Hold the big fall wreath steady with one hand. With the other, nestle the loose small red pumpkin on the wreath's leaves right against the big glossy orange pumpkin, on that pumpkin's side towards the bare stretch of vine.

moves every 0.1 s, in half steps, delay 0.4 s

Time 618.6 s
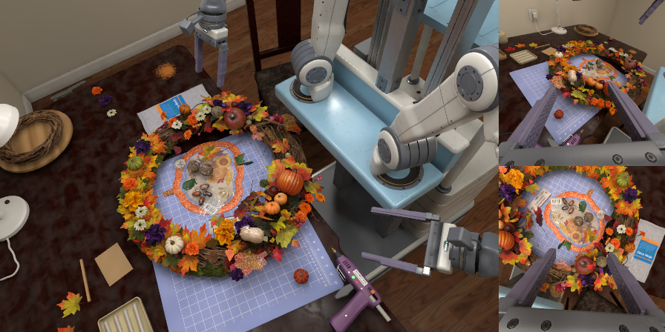C556 R448664433477595479430498571080e535597458 L535671320416537540532474591080e575600349

hold
R503506497496492498500 L496506501
R511516494489478496500 L490516500499500498500
R519530492484466493500 L483532501495498497500
R529540492478462492460 L476544502493498495480
R536550491478460492460 L470554501491496495500
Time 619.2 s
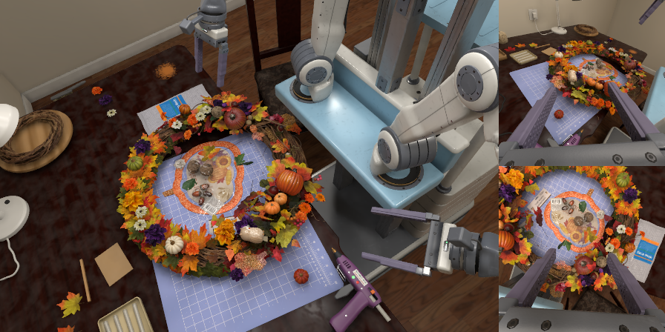C556 R448664433477595478429499570080e535597458 L534671320416537540532474591080e575600349

R541558490476460493475 L464562501491496495500
R545560492478458495500 L464566501491496495500
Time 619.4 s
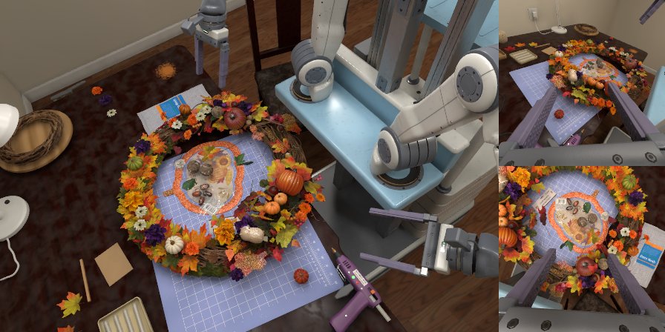C556 R450667432482594472422504563080e534597457 L533673320416538540532474591080e574601349

R546562493477458498500 L462568500489496493500
R546562493479458499500 L464568501489496493500
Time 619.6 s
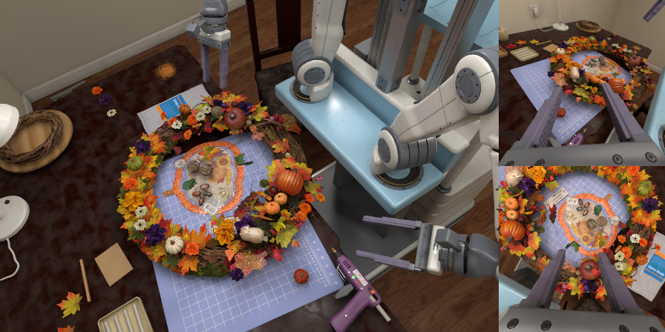C556 R453671431488592464416510553040e532596456 L531678320417540538530476592060e574601347

R547562495479458499500 L463568502488496492500
R547560495479458499500 L463568502488496492500
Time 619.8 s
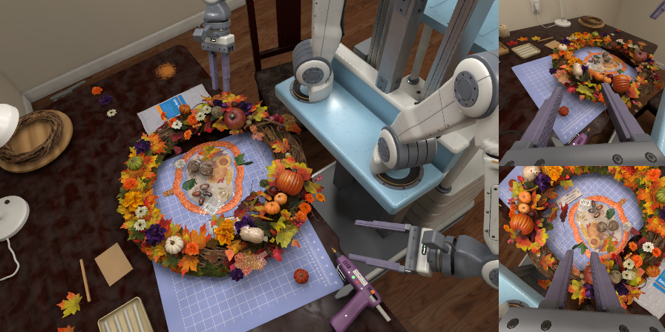C556 R457676430495590456410515541026e530596455 L527684320417543536529479593060e573602345

R547560495479460499500 L463566502488496492500
R547560495479460499500 L464566501489494493500
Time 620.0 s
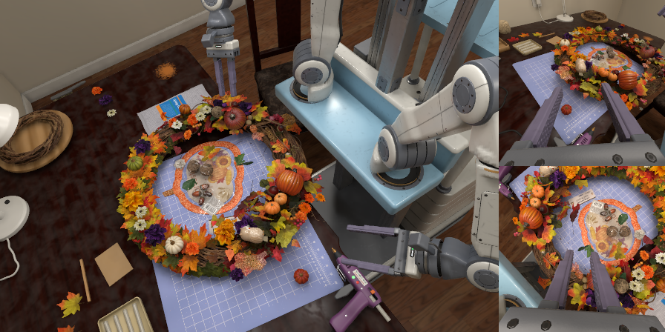C556 R461682430501586450406517528026e526596455 L524690320417545533528481594060e572602343

R549562496477460498500 L464566501489494493500
R549562496477458498500 L464568501488496492500
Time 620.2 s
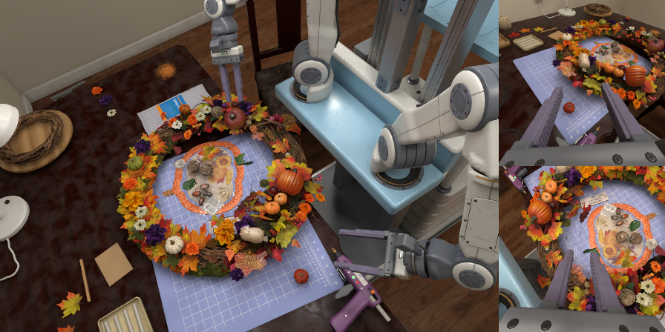C556 R465687429508583445403519514026e521595455 L520696321418548531526484595060e570604341

R547560498476458496500 L464568501488496492500
R547560498477460498500 L466568499488496492500
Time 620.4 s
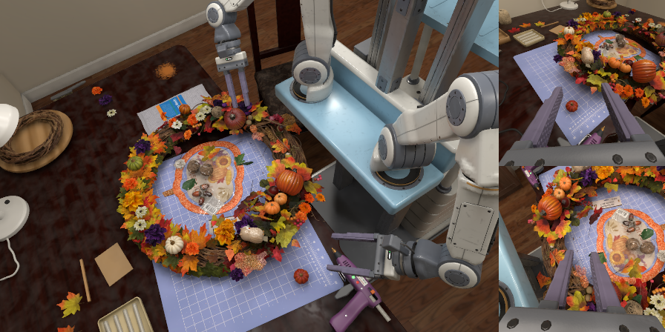C556 R469693429515579441402520501026e515596456 L517702321419551528524486596060e568605338

R550560498477460498500 L467568501489496493500
R551562497477460498500 L470570501489498493500
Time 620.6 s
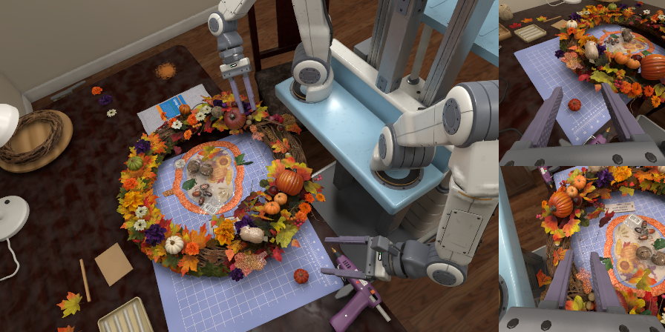C556 R473698428523575438403520488026e507596458 L514708321419554525523489597060e566607335

R550562495477460501500 L473572502491498492500
R547558495477460503500 L478568502492498494500
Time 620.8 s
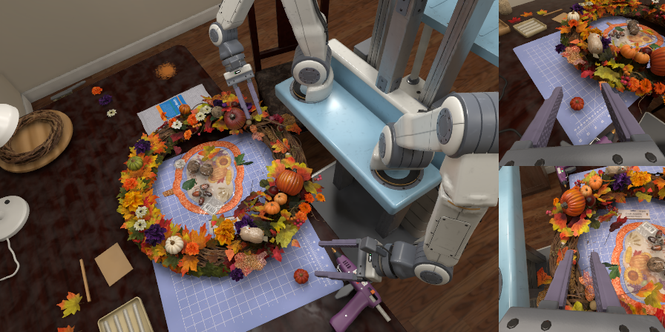C556 R477704428532570436405520474026e497599460 L511714321420556522521492597060e564609331

R546554496477462506500 L486564501494496492500
R542544497475462507500 L494554499494496492500
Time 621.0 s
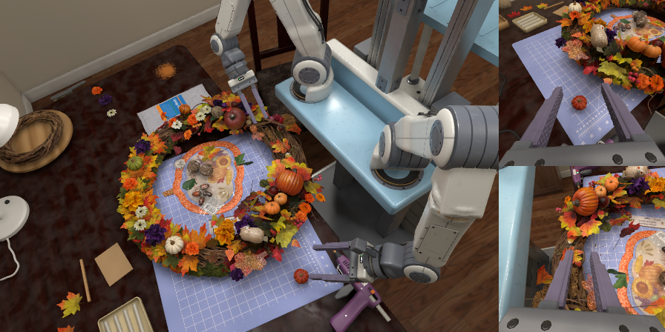C556 R482709428540565435409518461026e488602462 L508720321421559520521495598060e561612327

R542534497475462507500 L497542500495498494500
R530522499479470507500 L500528497
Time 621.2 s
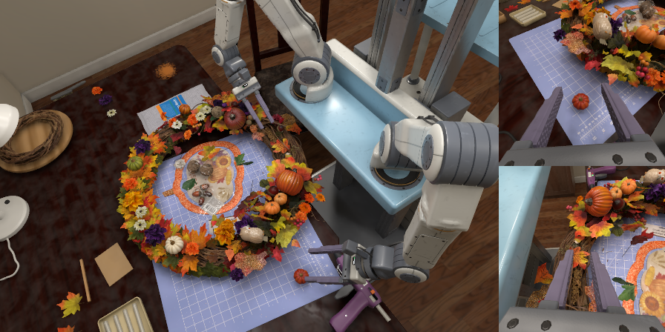C556 R486715427548560436415514450026e479607463 L506727321423561518520497598060e558616323

R517510499
L500504500
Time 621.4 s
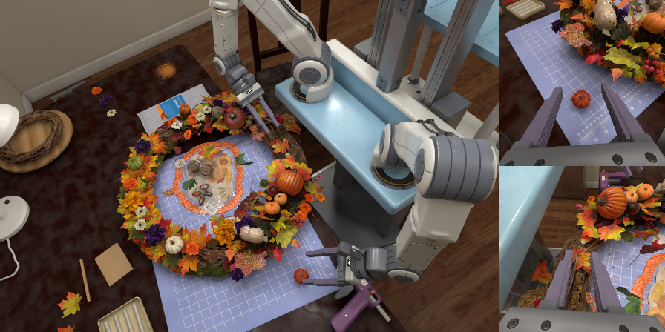C556 R490719427554556438421508439026e472611464 L505732321424563516519498598060e555619320

hold
R500500500
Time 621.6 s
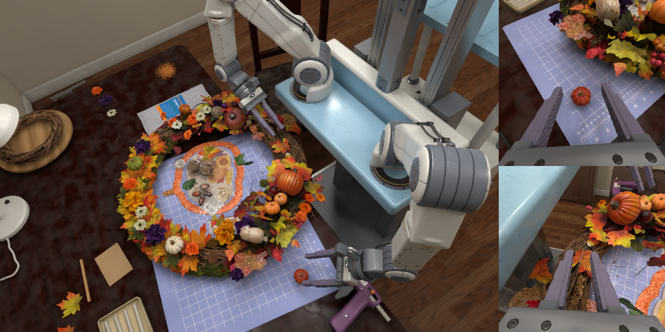C556 R493721427559553440428502431026e467615463 L505735321425564515519499598060e554621318

hold
R500506497 L499508498
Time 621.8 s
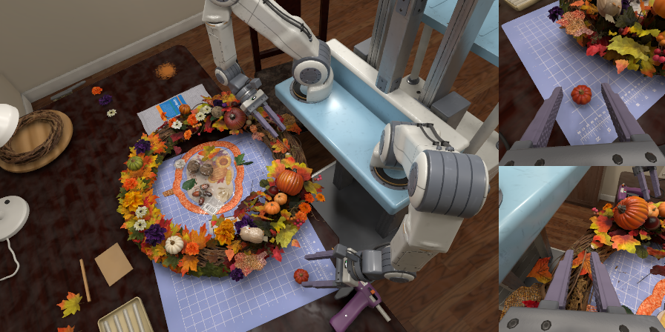C556 R494722427560553440430500429026e466616463 L505735321425564515519499598060e554621318

R505516493 L496520498
R507528489501500502500 L492532499497500500500
R508534488 L487540500
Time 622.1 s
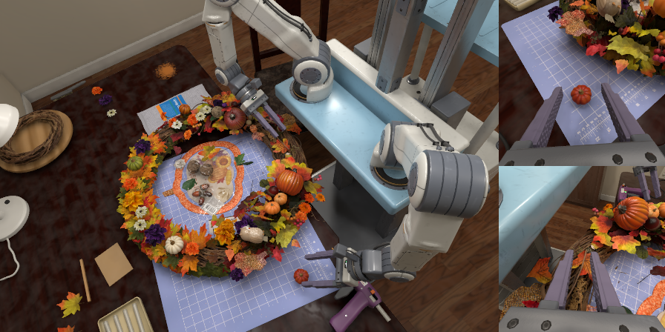C556 R494722427560553440430500429026e466616463 L505736321425564515519499598060e554621318

R508534488 L486540501
R507532489500500500495 L487536500500498500495
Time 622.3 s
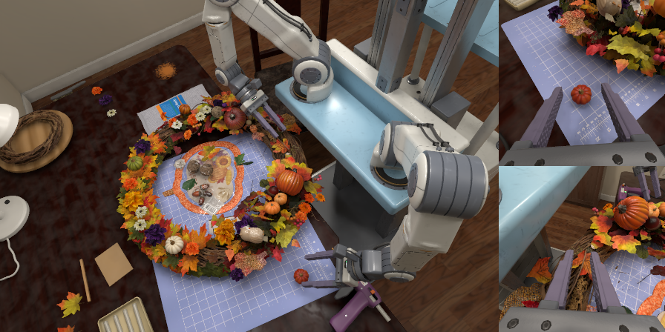C556 R494723426560553440430500429026e465616463 L505737321425564515518499598060e554623317

R505524491 L491526502
L494516502
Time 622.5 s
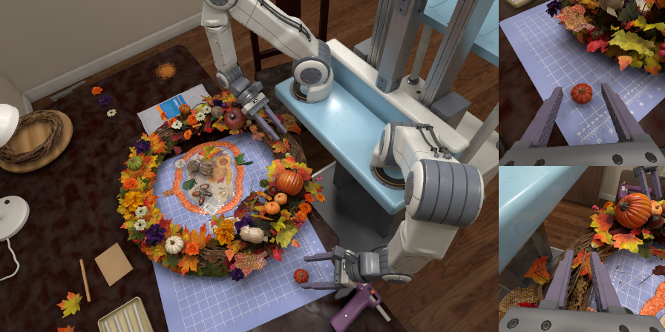C556 R495726425560553440430500429026e462619462 L504740321425564514519500598060e552626314

R500506497500500500495 L497508500500500500495
R500504500 L497504500
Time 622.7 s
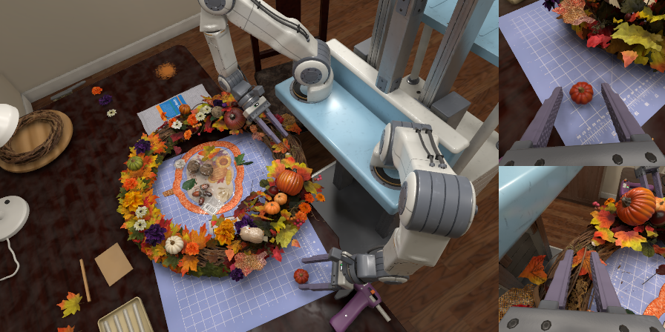C556 R496729424560553440430500429024e460621462 L502744321425564514518500598059e550629312

R500504500500500500495 L500504500500500500495
L500502500
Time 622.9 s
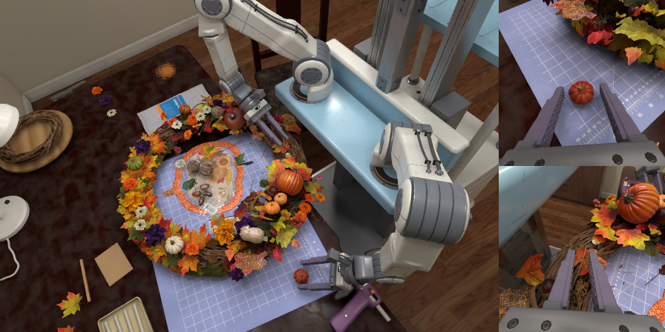C556 R496730423560553440430500429021e458623461 L502746321425564514518500598055e549631311

R500502500501500502497 L500500500500500500495
hold
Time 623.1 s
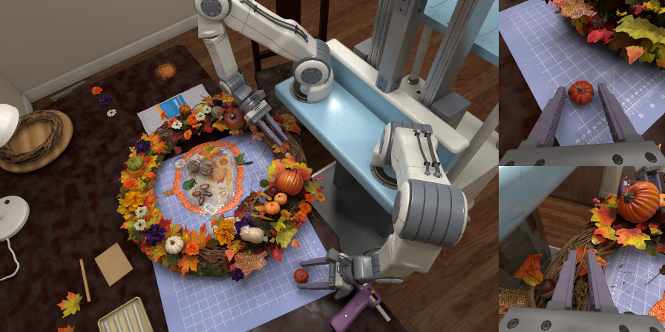C556 R496731423560553440430500429016e458623461 L501746321425564514518500598050e549631311

R502502499501500502497 L500500500500500500495
R502502499500500500500 L500500500
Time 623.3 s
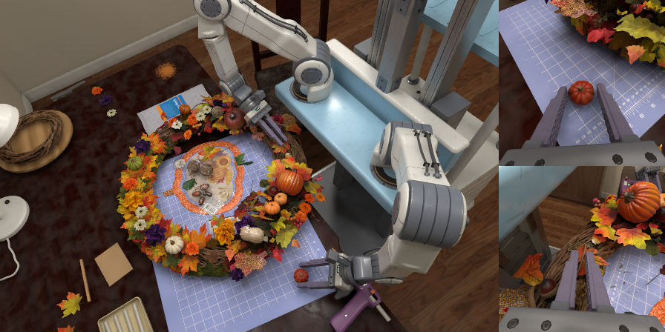C556 R496731423561553440430500429011e458624461 L501746321425564514518500598045e549632311

hold
hold
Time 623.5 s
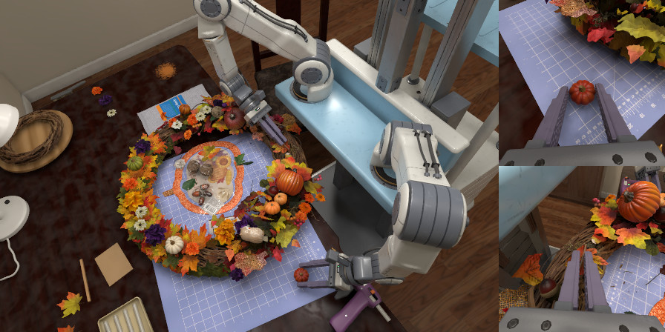C556 R496731423560553441430500429006e458623461 L501746321425564514518500598041e549632311

L493488495498494494500
R502504499500498500505 L480470488496486485500
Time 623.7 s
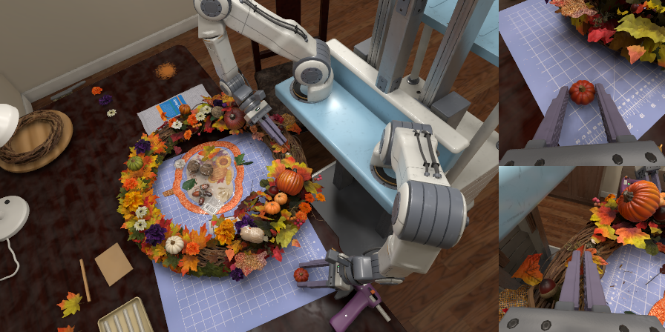C556 R496731423560553440429500429005e458623461 L501746321425564514518500598041e549632311

L470446486492478478500
L466424487490474472500
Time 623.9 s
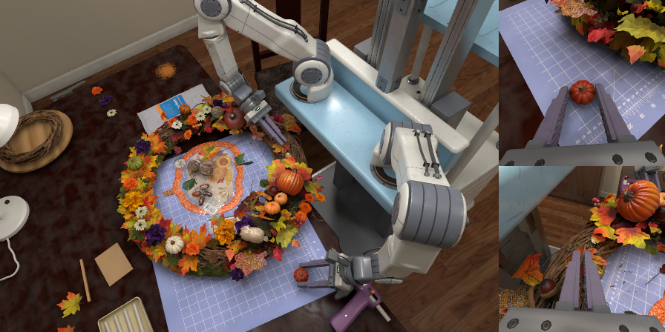C556 R496731423560553440429500429005e458623461 L501746321425564514518500598041e549632311

L465406492487472469500
L466394499486472467500
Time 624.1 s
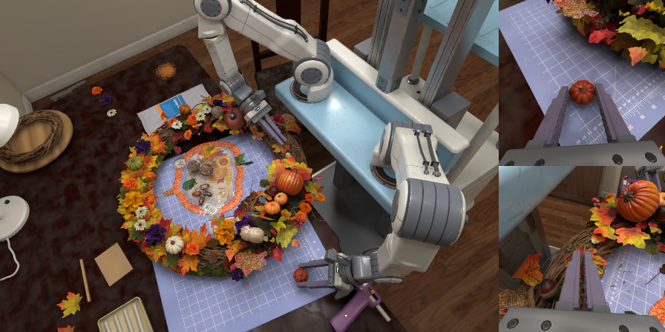C556 R496731423560553440429500429005e458623461 L500744320426567510515501599041e547628314

L467392514482472468500
L473398530482474471500
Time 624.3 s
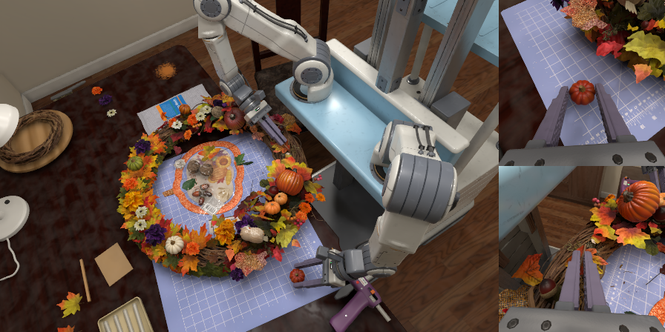C556 R496731423560553440430500429005e458624461 L497738319432573503507503600041e544619324

L477408547478472474500
L484418565478470477500
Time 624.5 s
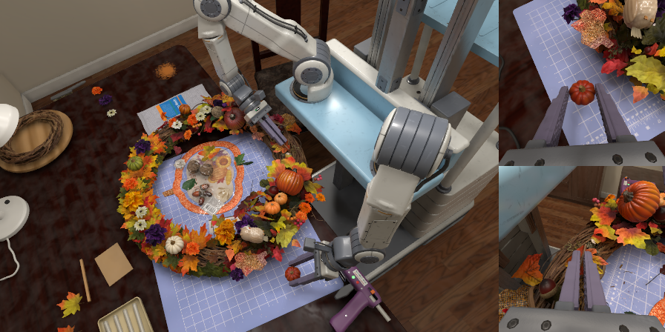C556 R496731423560553440430500429005e458624461 L494729319440580494499507600041e544608339

L493434589478468479500
L502450607478466482500
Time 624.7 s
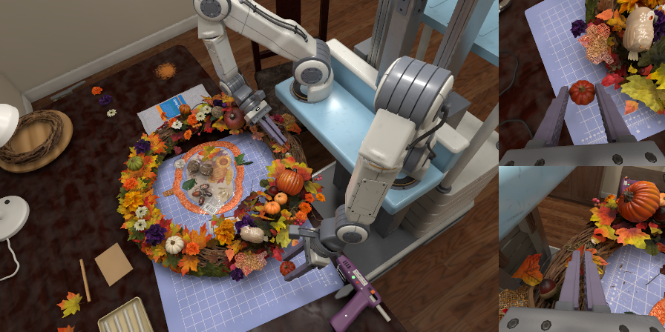C556 R496731423560553440430500429005e458624461 L491720321448584485492513599041e547601355

L510464613478464489500
L516472621480462498500
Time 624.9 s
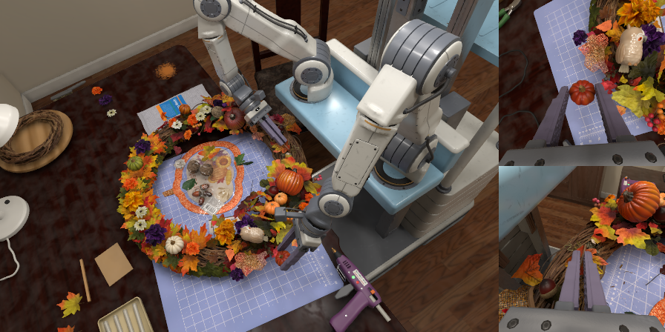C556 R496731423560553440430500429005e458624461 L490712326457587475485520597041e552598366

L520480626485462507500
L521488630489462515500
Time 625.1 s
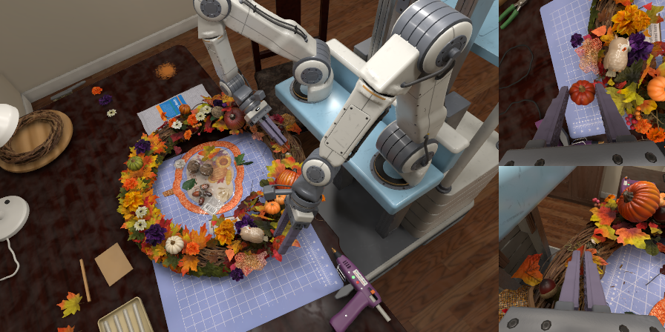C556 R496731423560553440430500429005e458624461 L489707335465587465477528593041e557596373

L518496630495460519500
L516502629502460522500
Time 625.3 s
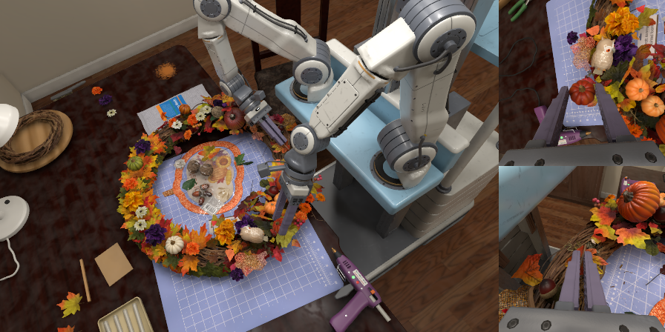C556 R496731423560553440430500429005e458624461 L491704346471585456467534588041e558596376

L511508630509462524500
L507514629513464523500
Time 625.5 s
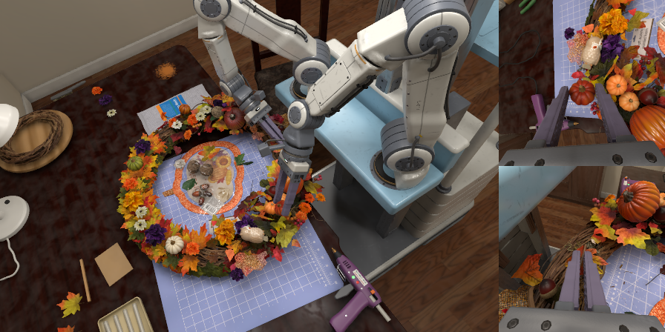C556 R496731423560553440430500429005e458624461 L492703357472581449456537582041e557596379

L505524626516464523500
L504542616519466523500
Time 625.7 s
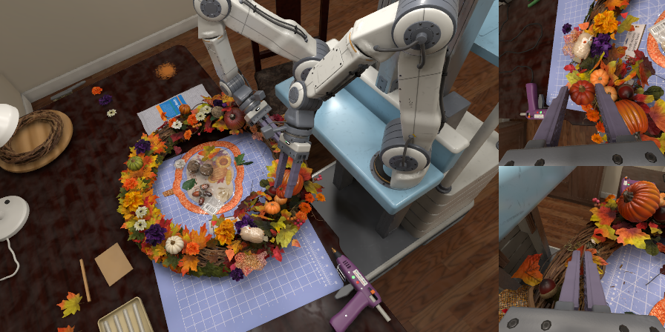C556 R496731423560553440430500429005e458624461 L494702368473579445444534575041e554597383

L503560596518466522500
L507578562518468519500
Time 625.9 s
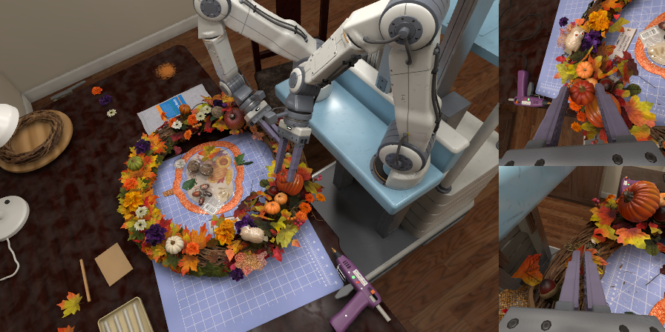C556 R496731423560553440430500429005e458624461 L495703380473579445433526570041e552598388

L510582531517470514500
L510572510516476513500
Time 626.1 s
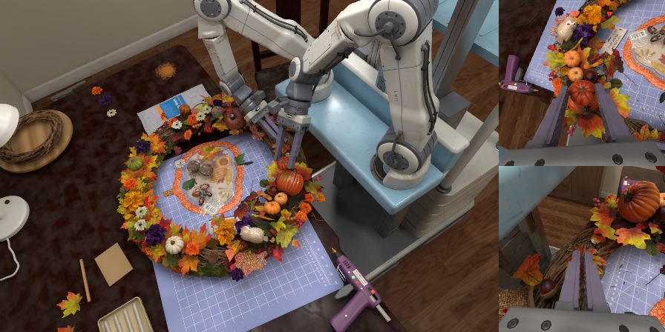C556 R496731423560553440429500429005e458624461 L495706390473580446425518563041e548600393

L508552501512482511500
L504530499508488506500
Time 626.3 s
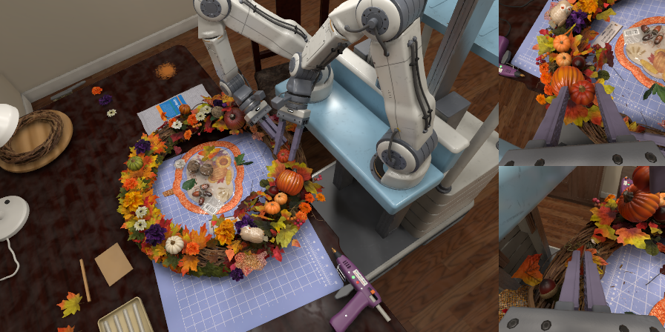C556 R496731423560553440429500429005e458624461 L495712397474581447418510556041e544602400

hold
hold
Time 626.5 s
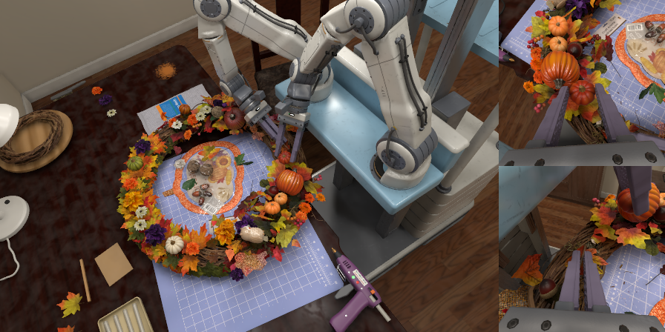C556 R496731423560553440429500429005e458624461 L496719398474582449413504549041e541605403

hold
L505510493
